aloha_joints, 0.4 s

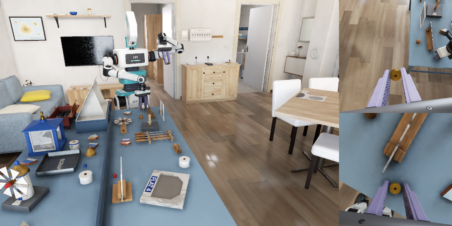R joints 78 22 -94 73 -99 79 48, 536 -123 16, 0 0 -100, 6 -100 0, 35. L joints 110 45 -72 112 -88 101 60, 470 174 380, 45 -6 -89, -14 -99 0, 26. Torso joints 394. Base. Camera 2221 -906 640, -80 50 -34, 53 85 -1
[1.923, 0.791, -1.258, 1.960, -1.536, 1.758, 1.039, 0.20, 1.359, 0.393, -1.634, 1.276, -1.724, 1.377, 0.841, 0.27, 0.394, 0.000, 0.000, 0.000]

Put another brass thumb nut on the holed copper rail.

[1.924, 0.790, -1.257, 1.960, -1.536, 1.758, 1.039, 0.00, 1.359, 0.393, -1.634, 1.276, -1.723, 1.377, 0.841, 0.00, 0.394, 0.000, 0.000, 0.000]
